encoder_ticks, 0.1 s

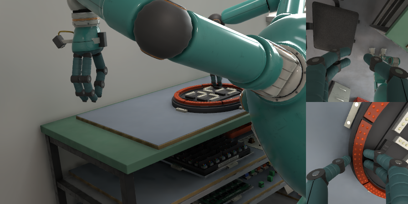R joints 93 127 -77 119 109 -73 -77, 353 -483 55, 0 4 -100, -2 100 4, 23, tips 0 -20 146, 12 20 146, -12 20 147. L joints 150 95 -95 105 -66 105 -49, 450 345 239, 1 5 -100, 0 -100 -5, 24, tips 0 21 145, 12 -20 146, -12 -20 146. Torso joints 355. Base. Camera -9 1137 463, 36 -89 -27, -93 -35 -9
3108,3488,1174,3398,3293,1223,1169,23,0,-20,146,12,20,146,-12,20,147,3751,3130,970,3240,1292,3248,1491,24,0,21,145,12,-20,146,-12,-20,146,355,0,0,2048

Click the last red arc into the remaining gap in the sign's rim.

3108,3496,1205,3413,3262,1196,1205,24,0,-21,146,12,19,146,-12,21,147,3751,3130,970,3240,1292,3248,1491,23,0,21,145,12,-20,146,-12,-20,146,355,0,0,2048
